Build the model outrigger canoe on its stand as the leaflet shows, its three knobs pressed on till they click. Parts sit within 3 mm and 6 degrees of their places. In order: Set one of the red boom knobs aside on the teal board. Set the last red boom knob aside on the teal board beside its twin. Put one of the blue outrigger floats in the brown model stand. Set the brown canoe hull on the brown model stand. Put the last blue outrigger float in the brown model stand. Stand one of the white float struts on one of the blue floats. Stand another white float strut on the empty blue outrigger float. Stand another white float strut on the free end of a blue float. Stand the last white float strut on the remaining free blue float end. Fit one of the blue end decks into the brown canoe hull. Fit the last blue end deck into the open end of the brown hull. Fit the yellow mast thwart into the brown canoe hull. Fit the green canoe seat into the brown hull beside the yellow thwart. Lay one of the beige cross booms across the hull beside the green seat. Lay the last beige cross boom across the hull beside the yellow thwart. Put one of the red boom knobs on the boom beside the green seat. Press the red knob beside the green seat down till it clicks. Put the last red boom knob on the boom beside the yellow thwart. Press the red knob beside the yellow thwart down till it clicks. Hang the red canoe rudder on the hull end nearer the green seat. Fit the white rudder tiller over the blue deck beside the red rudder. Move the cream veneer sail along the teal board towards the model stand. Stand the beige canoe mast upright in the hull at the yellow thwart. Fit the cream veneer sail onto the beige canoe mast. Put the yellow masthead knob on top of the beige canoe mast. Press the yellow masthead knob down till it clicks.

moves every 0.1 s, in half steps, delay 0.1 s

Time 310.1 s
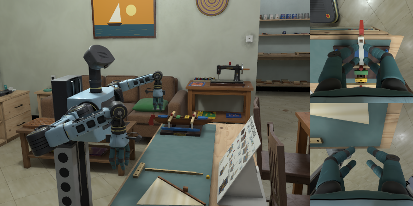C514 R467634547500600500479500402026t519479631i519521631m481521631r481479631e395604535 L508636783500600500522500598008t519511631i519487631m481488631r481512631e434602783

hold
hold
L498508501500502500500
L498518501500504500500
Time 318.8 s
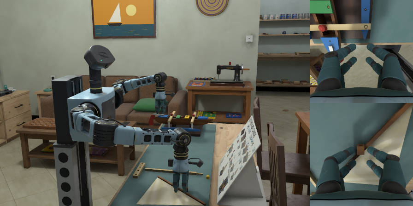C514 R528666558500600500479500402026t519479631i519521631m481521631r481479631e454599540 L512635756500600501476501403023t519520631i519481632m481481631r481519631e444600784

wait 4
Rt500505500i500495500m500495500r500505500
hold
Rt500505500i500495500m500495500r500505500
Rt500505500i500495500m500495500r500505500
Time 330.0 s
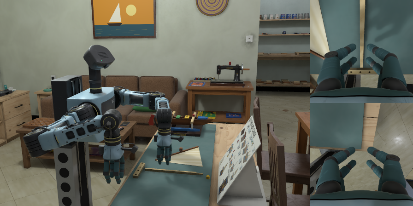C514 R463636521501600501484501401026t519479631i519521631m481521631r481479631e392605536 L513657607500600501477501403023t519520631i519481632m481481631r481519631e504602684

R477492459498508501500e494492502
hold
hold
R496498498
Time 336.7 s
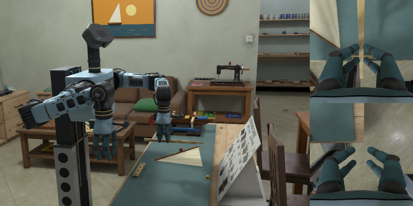C514 R459609512500600500479500402026t519479631i519521631m481521631r481479631e390578537 L512630607500600500477500403006t519511631i519489631m481489631r481512631e504575684

B500501500
B500507500
B500516500
R499494508 B500527500
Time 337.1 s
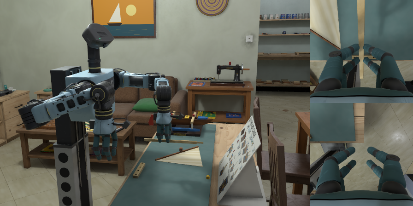C514 R459609513501600501479501402026t519479631i519521631m481521631r481479631e390579538 L513630608500600501477501403006t519511631i519489631m481489631r481512631e505575685

Lt500485493m500523487 B500538500
B501548500
B501555501
B501560501
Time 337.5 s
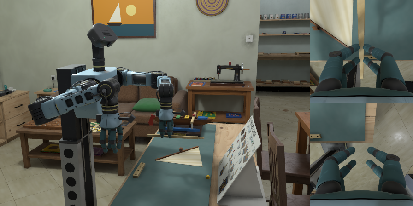C514 R463609531501600500479500402026t519479631i519521631m481521631r481479631e394579553 L517630626500600500477500403006t519511631i519489631m481489631r481512631e508575700

B500564500
B500567500
B501567500
B501566500
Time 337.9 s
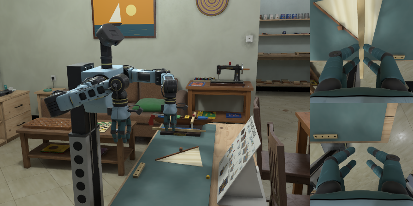C514 R469609558500600500479500402026t519479631i519521631m481521631r481479631e400579579 L523630653500600500477500403006t519511631i519489631m481489631r481512631e514575726

B501563500
B500558501
B500550501
B500542500
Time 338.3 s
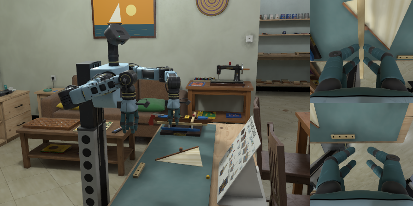C514 R476609585500600500479500402026t519479631i519521631m481521631r481479631e406579606 L529630679500600500477500403006t519511631i519489631m481489631r481512631e520575753

B501533500
B500523500
B500511500
Lt500486494i500525486r500477487
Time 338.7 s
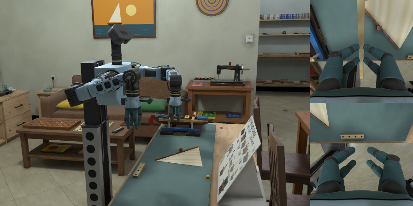C514 R478608597500600500479500402026t519479631i519521631m481521631r481479631e409579620 L531630692500600500477500403006t519511631i519489631m481489631r481512631e523575767

hold
hold
hold
hold
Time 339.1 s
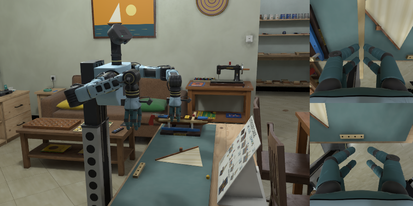C514 R478609596500600501479501402026t519479631i519521631m481521631r481479631e409579621 L531630691500600501477501403006t519511631i519489631m481489631r481512631e523575768

hold
hold
hold
L498480504496484501500
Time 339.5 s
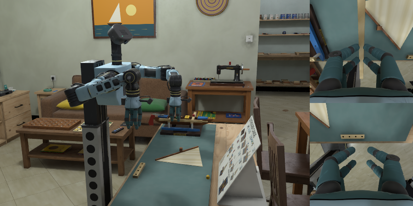C514 R478609597500600500479500402026t519479631i519521631m481521631r481479631e409579621 L531630692500600500477500403006t519511631i519489631m481489631r481512631e523575768

L499460508490468503500
L505442522482448507500
L508438535479432509500
L512448550477424513500
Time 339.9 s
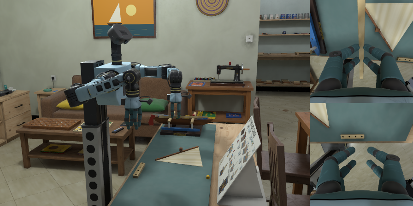C514 R478609597500600500479501402026t519479631i519521631m481521631r481479631e409579621 L532624693499600494496494400006t519511631i519489631m481489631r481512631e525573772

L514462558477420516500
L515478563475418520500
L516486564478418523500
L515492563479420528500
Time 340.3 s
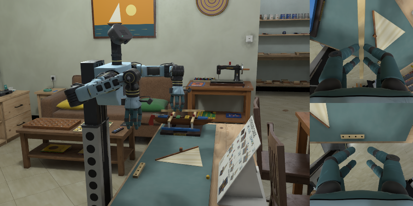C514 R478609597500600500479501402026t519479631i519521631m481521631r481479631e409579621 L534618701496598479541482411006t519511631i519489631m481489631r481512631e530573787

L515494560478422530500
L514496558479422535500
L513496557481422536500
L513496557480424539500
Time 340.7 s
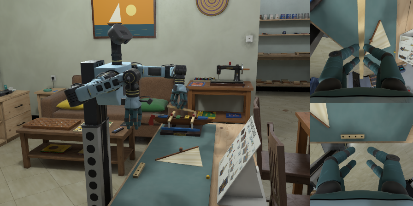C514 R478609597500600500479501402026t519479631i519521631m481521631r481479631e409579621 L537617710492593464579484441006t519511631i519489631m481489631r481512631e530578803

L513496554482426541500
L513496554482428545500
L512494552482430548500
L512496552483430549500
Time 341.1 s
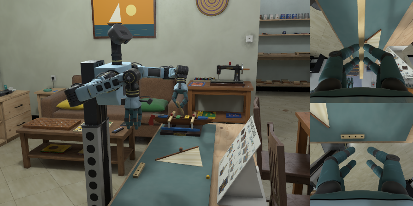C514 R478609597500600500479501402026t519479631i519521631m481521631r481479631e409579621 L540616719489586450598501480006t519511631i519489631m481489631r481512631e528582818

L513496551483432552500
L512496550483434555500
L512496550484436557500
L512496550484440559500
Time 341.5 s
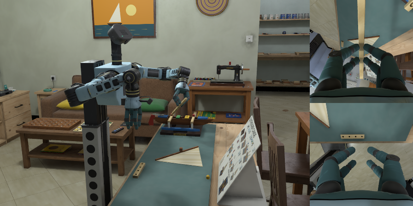C514 R478609597500600500479501402026t519479631i519521631m481521631r481479631e409579621 L542615726486577438594531517006t519511631i519489631m481489631r481512631e522586830

L512496550486442563500
L512496550486444565500
L512496550486446565500
L512498550486448568500
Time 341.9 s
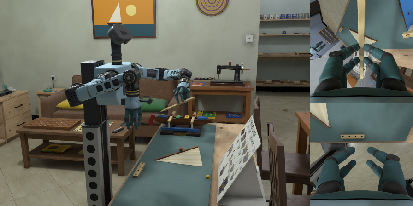C514 R478609597500600500479501402026t519479631i519521631m481521631r481479631e409579621 L544614734483566427567562541006t519511631i519489631m481489631r481512631e516588839

L512498550487450570500
L513498551487454573500
L513496551488456574500
L513496551486458575500
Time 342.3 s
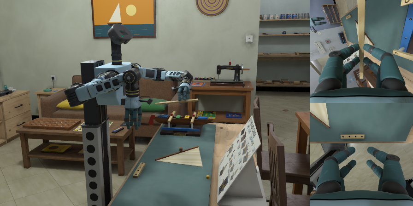C514 R478609597500600500479500402026t519479631i519521631m481521631r481479631e409579621 L547614742481554418523584549006t519511631i519489631m481489631r481512631e510589846

L512496552488462577500
L512496552489464578500
L513496554487468580500
L513496554489472581500
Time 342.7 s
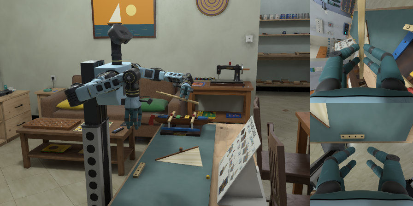C514 R478609597500600500479500402026t519479631i519521631m481521631r481479631e409579621 L549613750480540410474586544006t519511631i519489631m481489631r481512631e504589851

L514496556489474581500
L515496557490478583500
L515496560490480583500
L516496564490484586500
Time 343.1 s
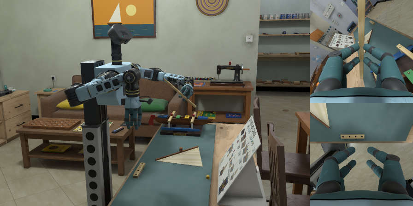C514 R478609597500600500479500402026t519479631i519521631m481521631r481479631e409578621 L552612759478525406432565533006t519511631i519489631m481489631r481512631e501589853

L517498566490486586500
L516510564490490580500
L515520560491492574500
L511534545492496563500
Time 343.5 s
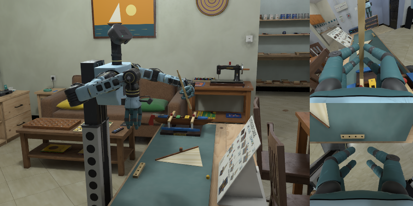C514 R478609597500600500479500402026t519479631i519521631m481521631r481479631e409579621 L555612769478509403407527524006t519511631i519489631m481489631r481511631e500590854

L507544531495498551500
L503542516495498532500
L499536506t499486494m500524486r500477488
L497522503499500506500
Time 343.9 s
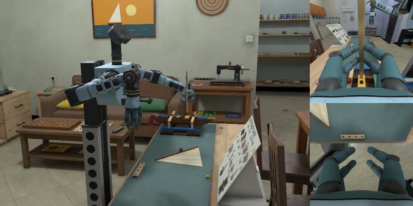C514 R478609597500600500479500402026t519479631i519521631m481521631r481479631e409579621 L556619774478500402402501522006t519511631i519489631m481489631r481511631e500593853

hold
hold
hold
hold
L501510504
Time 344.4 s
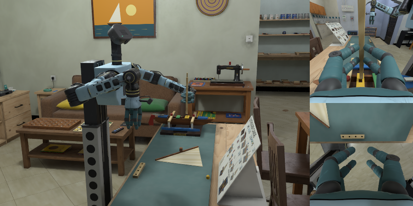C514 R478609597500600500479500402026t519479631i519521631m481521631r481479631e409579621 L556621774478500403403500522006t518511631i519489631m481489631r481512631e501594852

L501520507500498497500
L501520507
hold
hold
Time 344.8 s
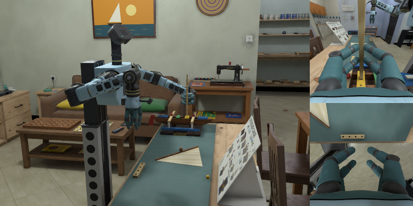C514 R478609597500600500479500402026t519479631i519521631m481521631r481479631e409579621 L557623775478500402402501522006t518511631i519489631m481489631r481512631e501595852

L498500501
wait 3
L498500501
L499504498
L499508496
L498510494
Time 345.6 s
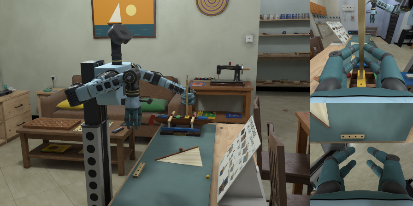C514 R478609597500600500479500402026t519479631i519521631m481521631r481479631e409578621 L557624775478500402402501522006t518511631i519489631m481489631r481512631e501595851

L498508494
L496508495
L497508497
L497510500
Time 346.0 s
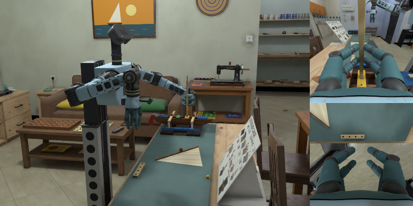C514 R478609597500600500479500402026t519479631i519521631m481521631r481479631e409578621 L557626774478500402402501522006t518511631i519489631m481489631r481512631e502596851

L498512501
L498514501
L498514501
L498514501
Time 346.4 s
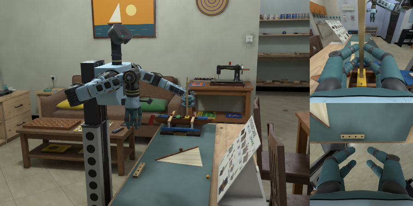C514 R478609597500600500479500402026t519479631i519521631m481521631r481479631e409579621 L557628774478500402402501522006t518511631i519489631m481489631r481512631e502597850

L497514503
L497514503
L500516503
L500514503
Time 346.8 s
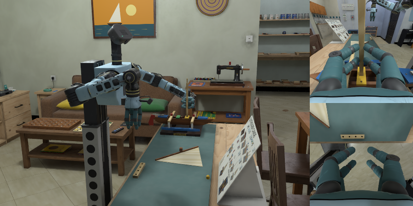C514 R478609597500600500479500402026t519479631i519521631m481521631r481479631e409579621 L557630774478500402402501522006t518511631i519489631m481489631r481512631e502598849

L498514501
L498514501
L498514501
L498514501
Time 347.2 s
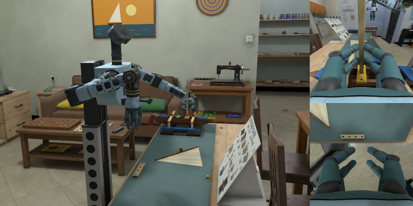C514 R478609597500600500479500402026t519479631i519521631m481521631r481479631e409578621 L557633774478500402402501522006t518511631i519489631m481490631r481512631e503599848

L498512501
L500510503
L498508504
L497506503
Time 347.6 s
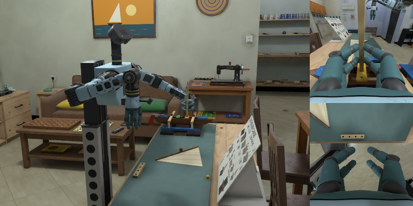C514 R478609597500600500479500402026t519479631i519521631m481521631r481479631e409578621 L557635774478500402402501522006t518511631i519489631m481490631r481512631e503600847

L498504501
L498504501
L498500501
hold
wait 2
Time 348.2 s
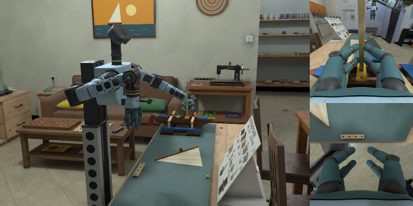C514 R478609597500600500479500402026t519479631i519521631m481521631r481479631e409578621 L557635774478500402402501522006t518511631i519489631m481490631r481512631e503601847

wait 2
Lt501489496i499520490m499520490r499481491
Lt500496499i500508497m500508497r500492497
Lt500501500i500499500m500499500r500501500
Lt499503500i500497500m500497500r500503500
Lt500505500i500495500m500495500r500505500
Lt500508499i500492499m500492499r500508499
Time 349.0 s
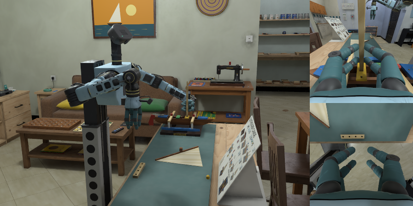C514 R478609597500600500479500402026t519479631i519521631m481521631r481479631e409578621 L557635774478500402402501522010t519513631i519487632m481487631r481514631e503601847

Lt500506500m500493500r500506500
L498498501t500503500i500496500r500503500
L498498504m500498500
L501494517
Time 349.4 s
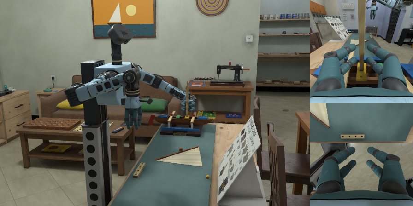C514 R478609597500600500479500402026t519479631i519521631m481521631r481479631e409579621 L557635774478500402402501522024t518520631i519480631m481480631r481520631e503601847

L505490532
L508488545
L509488549
L506490542
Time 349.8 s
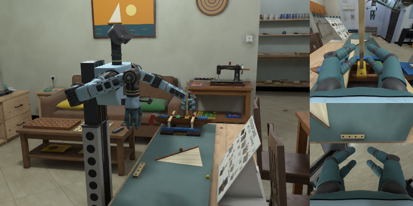C514 R478609597500600500479500402026t519479631i519521631m481521631r481479631e409579621 L558634778478500402402501522024t518520631i519480631m481480631r481520631e503600848

L504492530
L501494517
hold
hold
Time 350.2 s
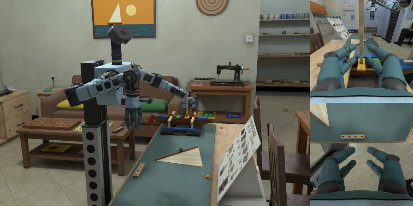C514 R478609597500600500479500402026t519479631i519521631m481521631r481479631e409579621 L559633784479500402402501521024t518520631i519480631m481480631r481520631e503599848

hold
hold
L468492508t500501500i500499500m500499500r500501500
L433482513506500498500
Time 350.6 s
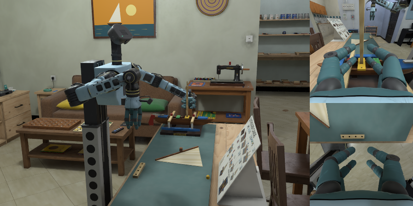C514 R478609597500600500479500402026t519479631i519521631m481521631r481479631e409579621 L559632784478500402402501522024t518520631i519480631m481480631r481520631e503599848

L393472502514500486500
L368466481523502471500
L375468441529506450500
L400474409531512434500
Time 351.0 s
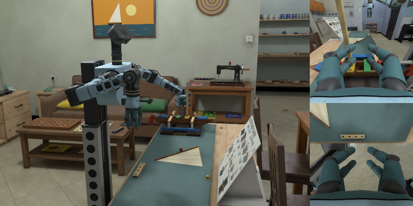C514 R478609597500600500479500402026t519479631i519521631m481521631r481479631e409579621 L546629784479508403402506521026t518521631i519479631m481479631r481521631e492590859

L431482389529518422500
L452488384527524416500
L466488388524528416500
L471488392522532416500
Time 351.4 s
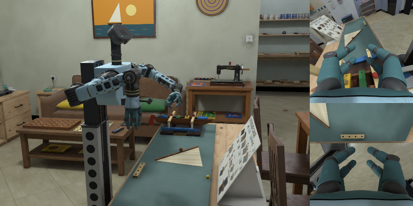C514 R478609597500600500479500402026t519479631i519521631m481521631r481479631e410578621 L532627768479532408414538533026t518521631i519479631m481479631r481521631e486582863

L474490395519536418500
L475490396517540419500
L477492398515544421500
L476492401514546422500
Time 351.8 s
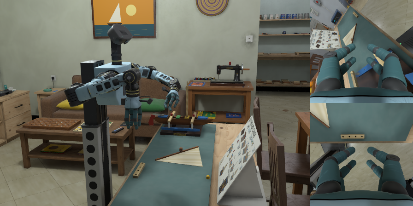C514 R478609597500600500479500402026t519479631i519521631m481521631r481479631e409578621 L527626751481551416447567553026t518521631i519479631m481479631r481521631e494586859

L477492402511550424500e582526433
L476492404508552427500
L477492405502556429500
L476494404496558431500
